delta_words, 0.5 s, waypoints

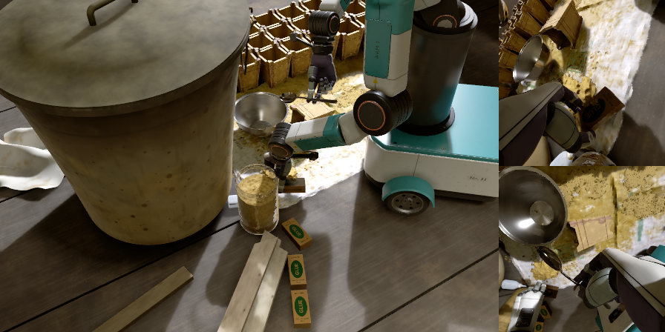R 142 1000 1223, -29 45 -85, 29 88 37, 0, tips 16 41 121, 24 53 121, 6 55 122, -8 29 64, -17 31 56. L 40 1157 1025, -13 94 -31, -1 -31 -95, 37, tips 15 -20 122, 24 -72 123, 6 -72 123, -8 -28 65, -16 -31 57. Camera 1204, -3 72 69, 100 4 0

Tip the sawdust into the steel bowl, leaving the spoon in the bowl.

R left 20 down 74 near 74 tipaway 14 cw 10 tipright 7t501511495i498493497m500496498r500500499l500500501 L left 59 up 3 near 1 tipnear 10 cw 6 close 15t502490497i499505499m500505499r500500498l501500501
